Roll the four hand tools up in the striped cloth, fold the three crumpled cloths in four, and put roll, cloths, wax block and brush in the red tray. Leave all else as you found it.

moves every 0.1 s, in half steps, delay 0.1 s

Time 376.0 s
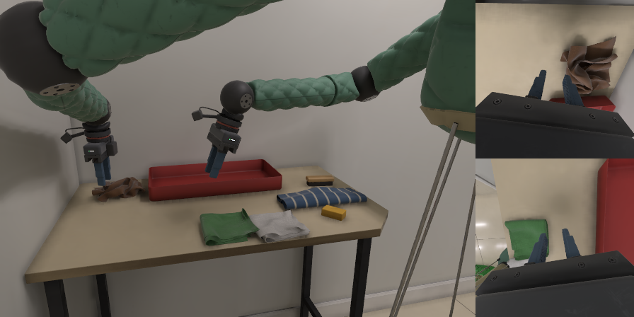C516 R483573471467594493463494593030e611515538 L400587492499600507496493600034e441495374

L484514507498486500500
L493506503
hold
hold
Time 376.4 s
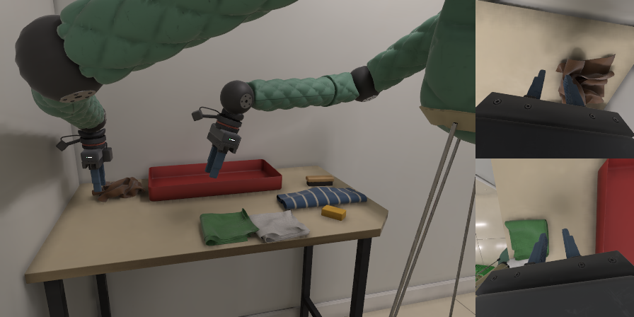C516 R483573471467594493463494593030e611515538 L397591493499600505488495599037e442496377

hold
L502498500500514500500
L502500500498528502500e510504532
L502500498498534502500
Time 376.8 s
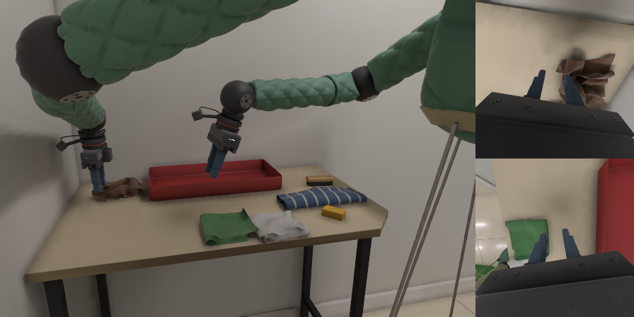C516 R483572471467594493463494593030e611515538 L397591493500600505495495600037e443496378

L502498500498534502500
L502500498498534500500
L504500499500534500500
L502500498500534502500
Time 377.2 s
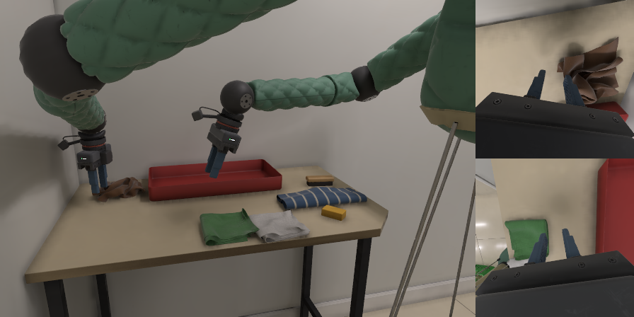C516 R483573471467594493463494593030e611515538 L397592493500600504521496598037e443496379

L502500498498534502500e510506534
L502500498498534502500
L500500498498534502500
L502500498498534500500
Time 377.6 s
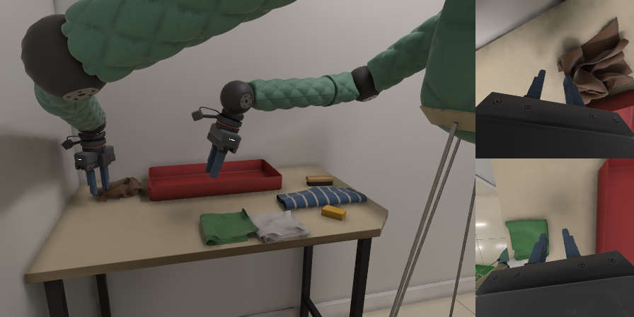C516 R483573471467594493463494593030e611515538 L397593493500600502546498589037e443496380

L502500498498534500500
L502500498498534502500e510504534
L504500499498534502503
L502500498500532500500
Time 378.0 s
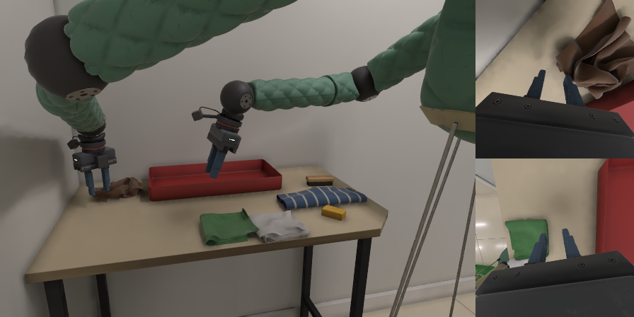C516 R483573471467594493463494593030e611515538 L396594493500600501568499573037e443495382

L502502498500532500500
L502504500498530502500
L501508504498528502500
L501508504500526500500
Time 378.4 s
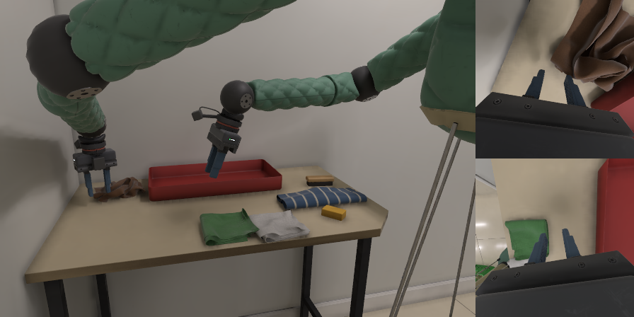C516 R483572471467594493463494593030e611515538 L396596493500600500584500555040e444496383

L504508503500524500500
L502508502500524500500
L502508502500524500500
L502510502502514500500
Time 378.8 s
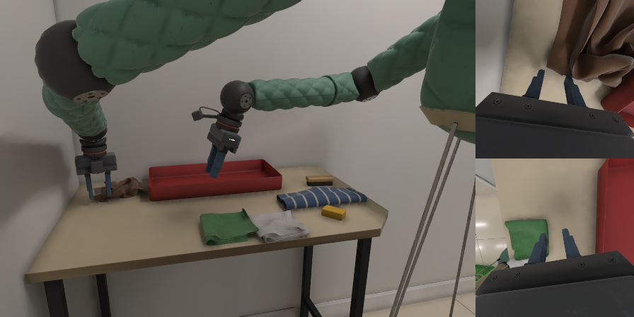C516 R483573471467594493463494593030e611515538 L396599494501600500593499538040e445497385

L504512503e515512539
L502510502500500502500
L502506502
L504506501
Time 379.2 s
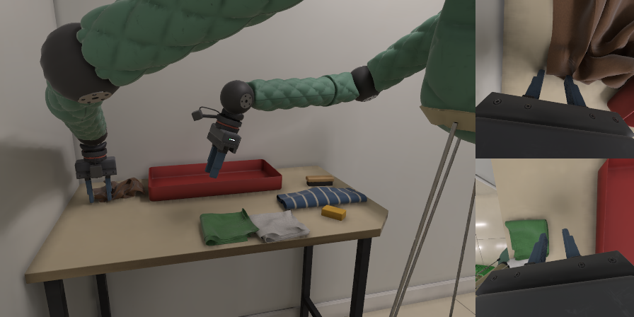C516 R483572471467594493463494593030e611515538 L396602495500600500594500534040e446498387

hold
hold
hold
L504502499500500500493
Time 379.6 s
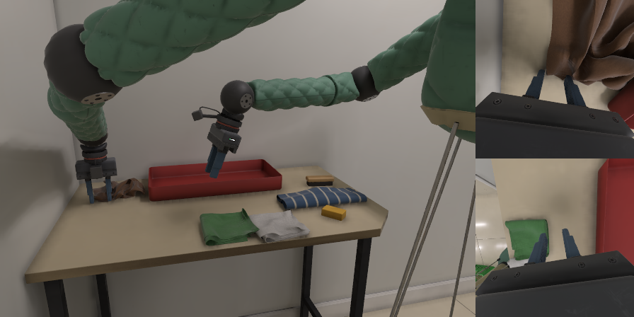C516 R483573471467594493463494593030e611515538 L396602495500600500594500534039e446498387

hold
hold
L502500498
hold
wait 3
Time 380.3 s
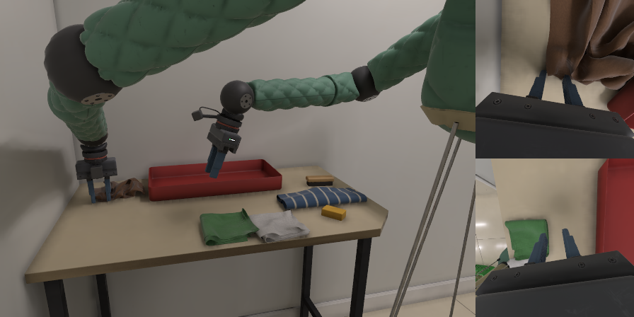C516 R483572471467594493463494593030e611515538 L396602495501600501594499534033e446498387

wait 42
L502502498500500502494
hold
L502500498498500500494
L502502498
L502502498500498502500
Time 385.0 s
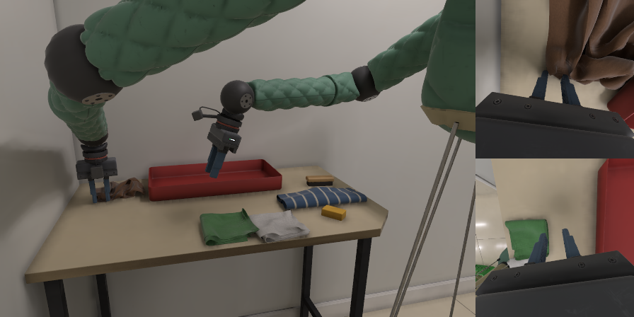C516 R483572471467594493463494593030e611515538 L396602495501600500594499533026e446498388

L502500498500498502494
hold
L502502498500500502497
hold
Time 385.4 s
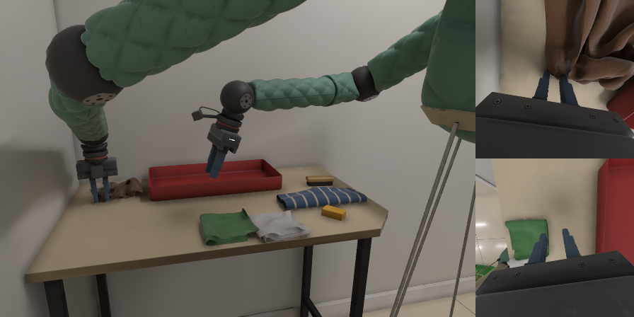C516 R483573471467594493463494593030e611515538 L396602496501600500594499534017e446498388

hold
L502502498500500500496
hold
L502500498498498502497
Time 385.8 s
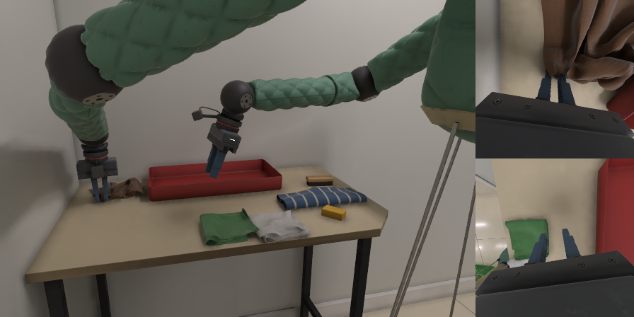C516 R483572471467594493463494593030e611515538 L396602496501600501594499533014e446498388

hold
L502502498500500500494
L502500498500500500494
hold
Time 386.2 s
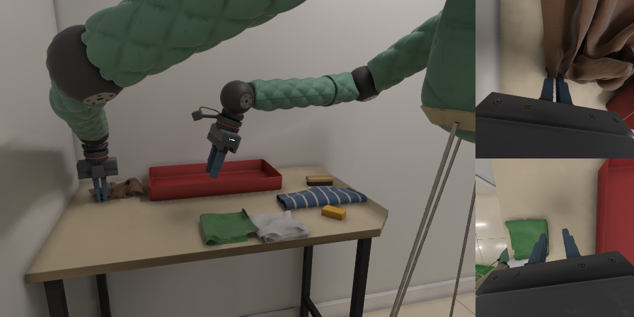C516 R483572471467594493463494593030e611515538 L396602496501600500594499534006e446498388

hold
L504502499
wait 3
L503494494
L504484491
L504478489
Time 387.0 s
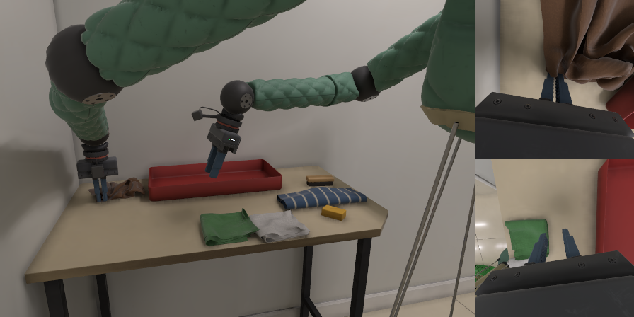C516 R483573471467594493463494593030e611515538 L396602495500600500594500534006e445498387

L504474489
L504474489
L504476489500500500490
hold
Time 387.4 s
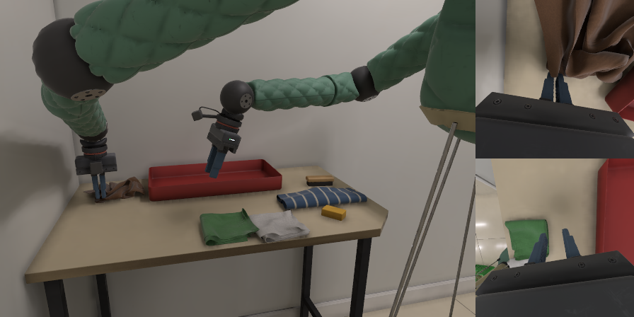C516 R483572471467594493463494593030e611515538 L397597493500600500594500534006e443495382

hold
L504496501
hold
hold
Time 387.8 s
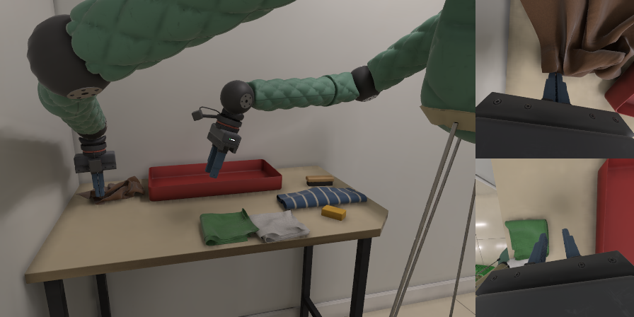C516 R483573471467594493463494593030e611515538 L397596493501600500594499534001e443495382

hold
hold
hold
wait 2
L505484493500496500500
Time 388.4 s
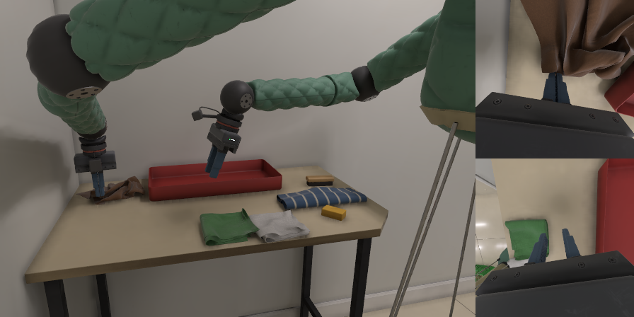C516 R483572471467594493463494593030e611515538 L397596493501600500594499534001e443495382

L507472485500492500500
L506460479500486502500
L509454473500482500500
L511450472500482500500e491482484
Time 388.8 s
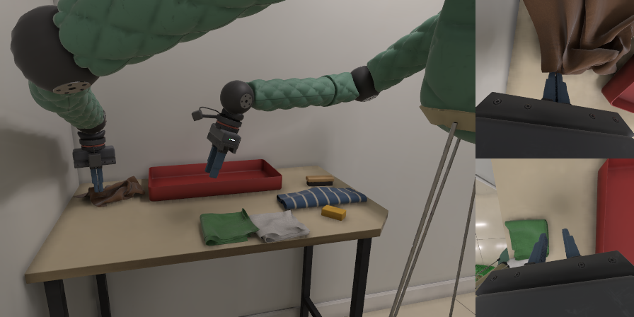C516 R483572471467594493463494593030e611515538 L398589488500600500590500543001e441492375

L509450471500482500500
L510454467500480500500
L513462460500478500500
L512466453500474500500
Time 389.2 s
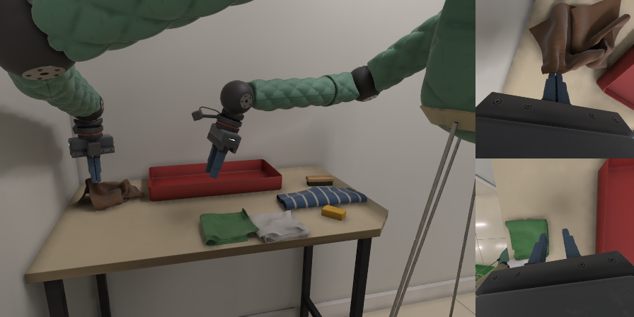C516 R483573471467594493463494593030e611515538 L400580481500600500583500556001e438487364

L514470446500472498500
L515474442500472498500
L514476444500472500500
L515474448498472500500e498490465
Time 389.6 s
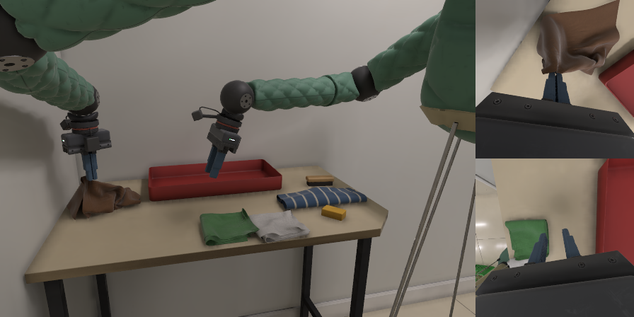C516 R483572471467594493463494593030e611515538 L402575469500600501569500572001e436484350

L514474446498470500500e499488463
L514478446500470500500e499490463
L514484444500470500500
L514490444500468500500
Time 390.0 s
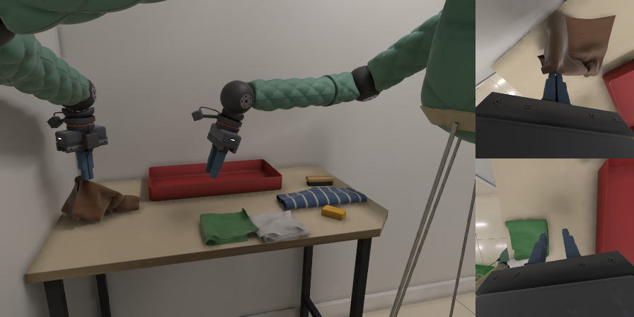C516 R483573471467594493463494593030e611515538 L405571457500600500551500586001e436480338

L514496444500466500500
L514496446500466500500
L514496446500468498500
L514496446500468498500
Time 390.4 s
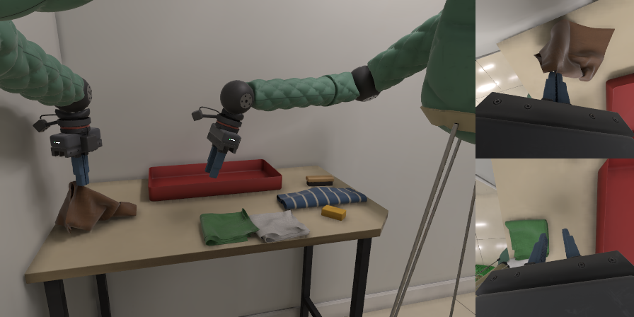C516 R483572471467594493463494593030e611515538 L408571444500600501527499596001e437478326

L514496448500468500500
L512496455498472500500
L510498469498480500500
L507496485
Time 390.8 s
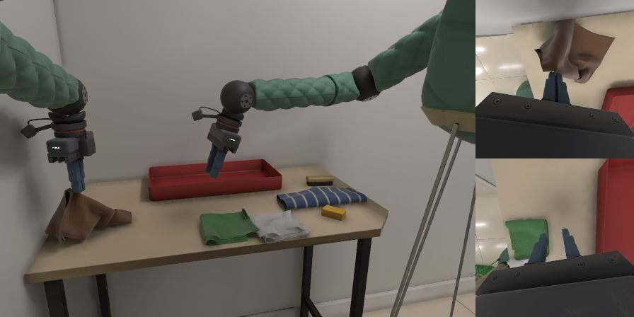C516 R483572471467594493463494593030e611515538 L410571435500600500507500600001e439477317

hold
L502496500
hold
hold
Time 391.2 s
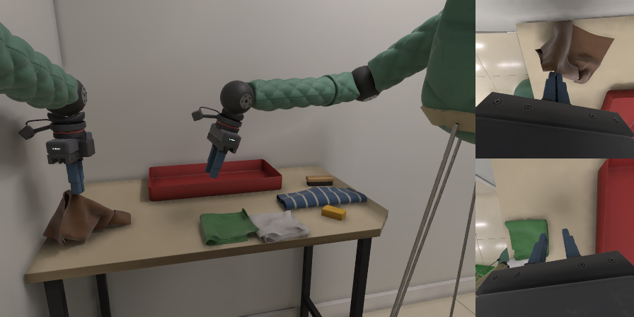C516 R483573471467594493463494593030e611515538 L410571434500600500506500600001e439477317

hold
hold
hold
hold
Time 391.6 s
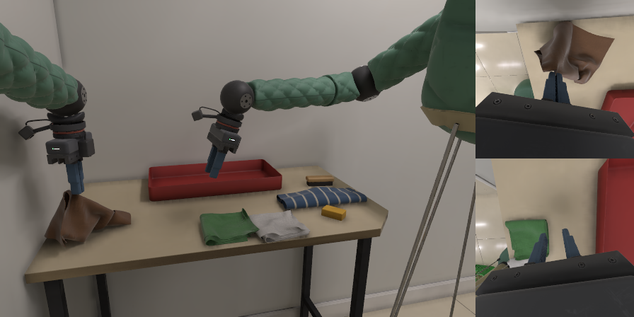C516 R483572471467594493463494593030e611515538 L410571434500600500506500600001e439477317

hold
hold
hold
hold
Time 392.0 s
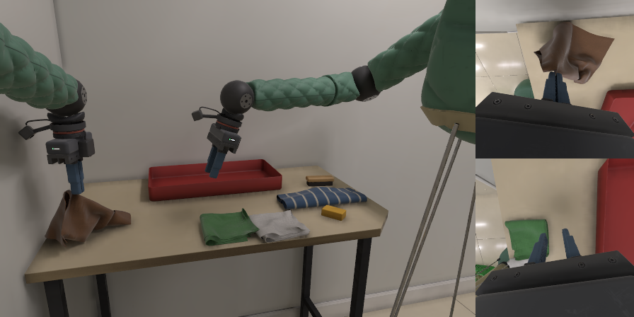C516 R483573471467594493463494593030e611515538 L410571434500600500506500600001e439477317

R497498483497502506503 L511494498502494500500
R490500464494504513504 L521492494502488500500
R484502444493506519500 L532488492500484500500
R478500433492508523503 L539486489498480500500e500498500
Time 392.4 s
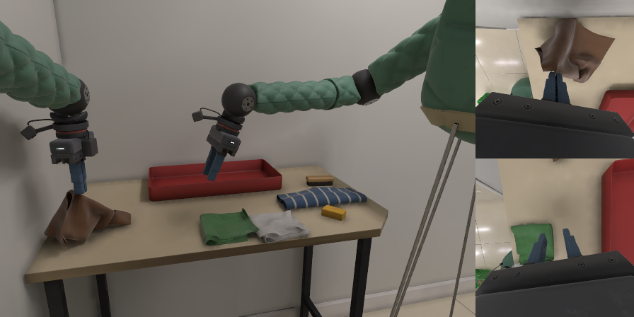C516 R480573464459591490466495594034e611520535 L413570433500600500498500600001e440476315

R475502424489508526500 L541488489500478500500e500498500
R475502424489506526500 L540488491500476500500e500500498
R477502425489506526500 L543490489500476500500
R475502424489508526504 L543488489500478500500
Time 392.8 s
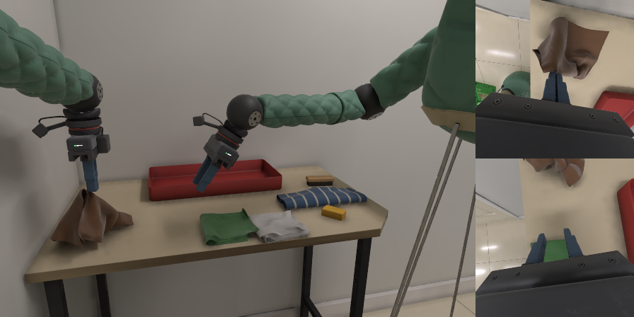C516 R475574447442580486472496596036e612533525 L422568431500600500481500598001e440474311

R475502424489508526500 L543488489500478500500
R476502429489508526500 L541488489500478500500
R482500442492506523500e497546447 L534490492500482500500
R489500457495504515500 L525490494500486500500
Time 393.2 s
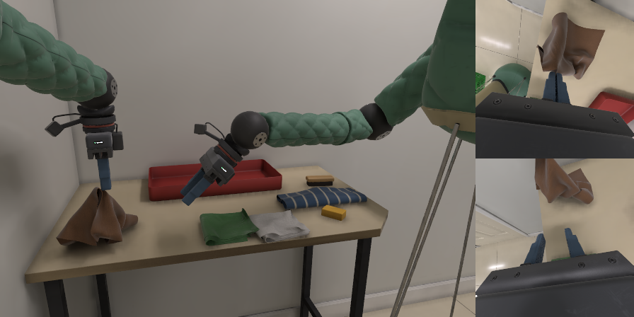C516 R469575432428567484478499598040e613546512 L430566429500600501466499594001e441474308

R496496479497502508500 L513494498
L506496499
L504496501
hold
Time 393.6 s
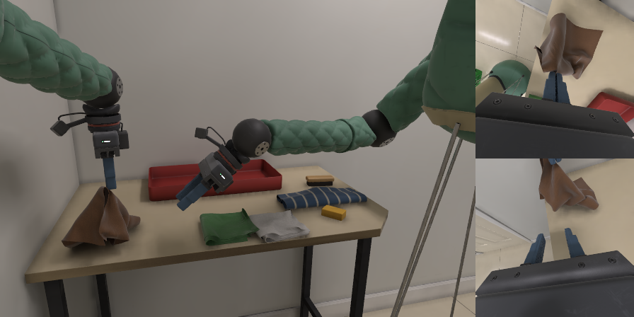C516 R468575429425565484479500598040e613548510 L431566429500600500463500593001e441474308

hold
hold
hold
hold
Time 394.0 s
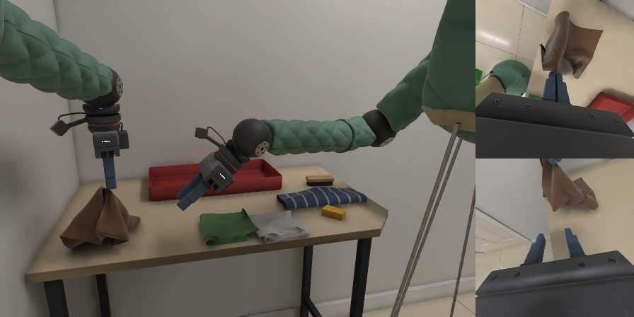C516 R468575429425565484479500598040e613548510 L431566429500600501463500593001e441474308

hold
hold
hold
hold
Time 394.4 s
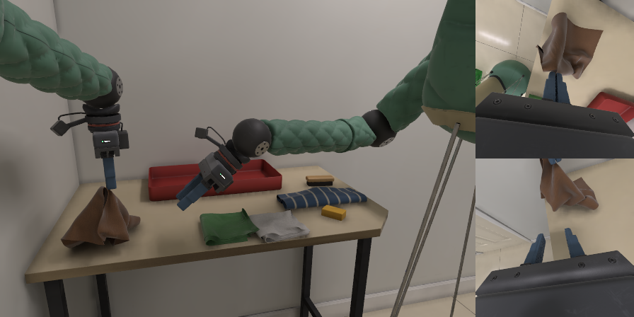C516 R468575429425565484479500598040e613548510 L431566429500600501463500593001e441474308

hold
hold
hold
hold
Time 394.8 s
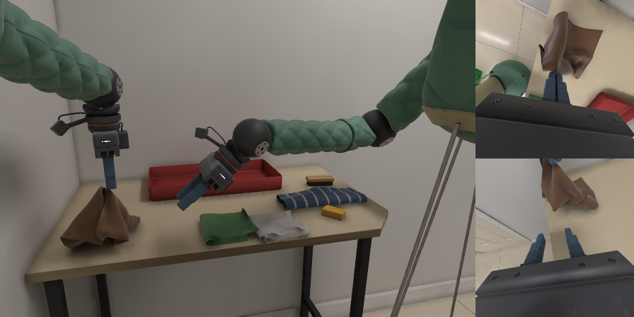C516 R468575429425565484479500598040e613548510 L431566429500600501463500593001e441474308

hold
hold
hold
hold
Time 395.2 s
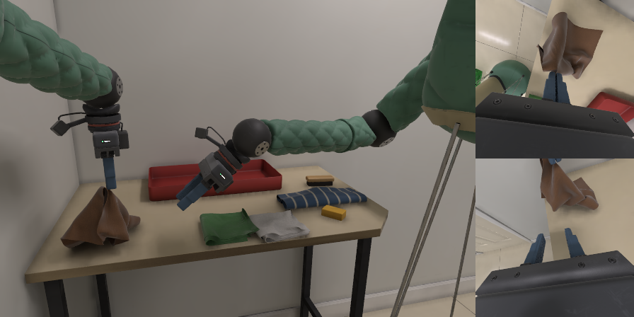C516 R468575429425565484479500598040e613548510 L431566429500600501463500593001e441474308

hold
hold
L504496501
R508498499500502498500 L511500508
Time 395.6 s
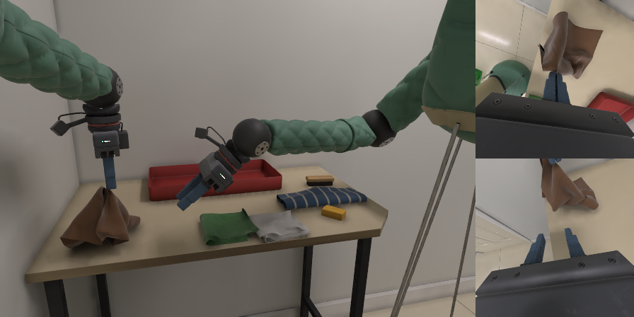C516 R468575429425565484479500598040e613548510 L431566429500600501463500593001e441474308

R516498501501502494497 L520506516
R524500500500502490500 L530510524
R530500501500502488496 L539512531
R532500502500504488500 L542514536
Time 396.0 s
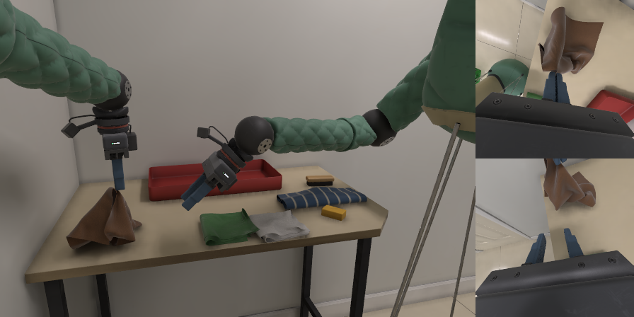C516 R473576430430570485481501598035e614547511 L437568434500600501463500593001e441477313

R532498502498504487500 L541516534e492520545
R533500500499502486500 L536524537
R533500500501502486497 L527530539
R533500500501504486500 L518538544
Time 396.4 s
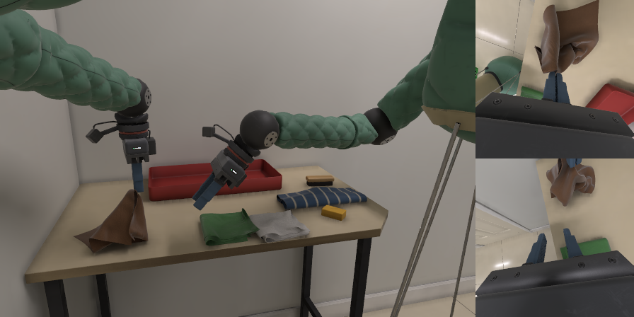C516 R479576430437576487483504599032e615547512 L444574442500600500463500593001e439482321

R532500502501504486500 L512544547
R526498501500502488500 L508548548
R520498500499502492500 L505546552
L500542555
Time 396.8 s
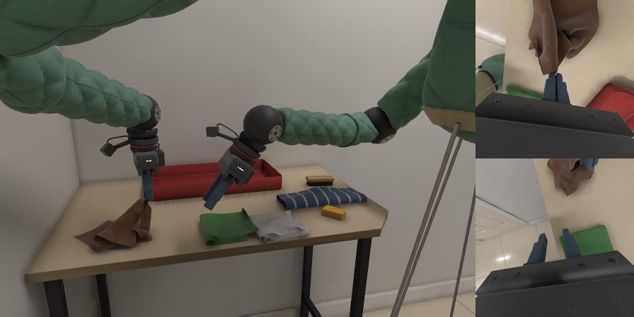C516 R484576430443581488486505599032e615546513 L445585453500600500463500593001e439490333

R506498499500500498500 L499538553
L499530540e504526558
L501522529e502516545
L501508514
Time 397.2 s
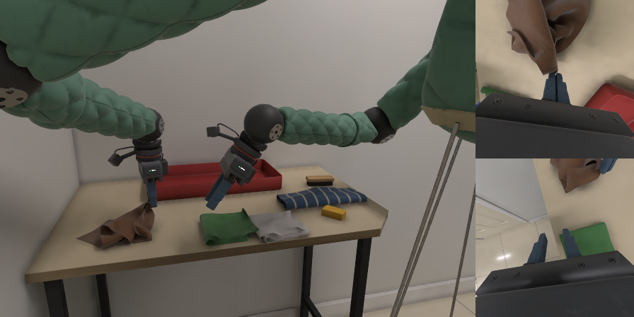C516 R485577430444582488486505599032e615546513 L445593463500600500463500593001e440494344

hold
R502496500
L502496500
hold
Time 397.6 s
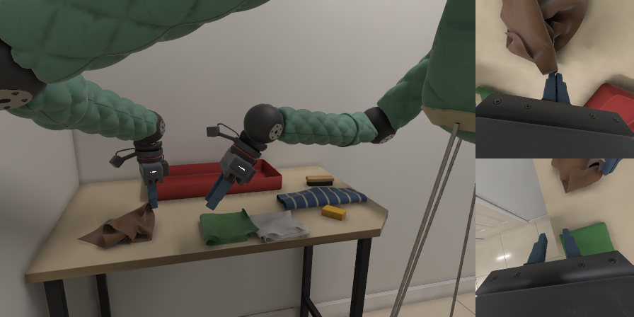C516 R485576430444582488486505599032e615546513 L445593463500600500463500593001e440495344

hold
hold
L502498500
hold
hold
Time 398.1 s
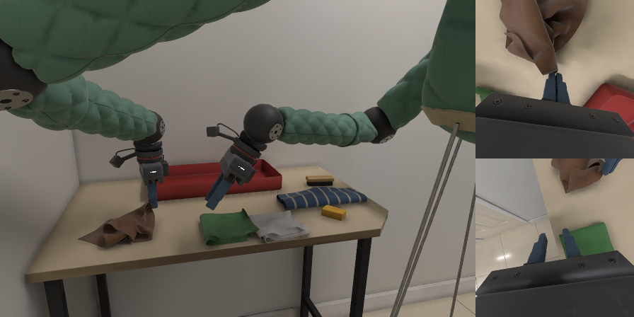C516 R485577430444582488486505599032e615546513 L444593464500600500463500593001e440495344

hold
L502496500500500500510
L502496500500500500508
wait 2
L504496499500500500509
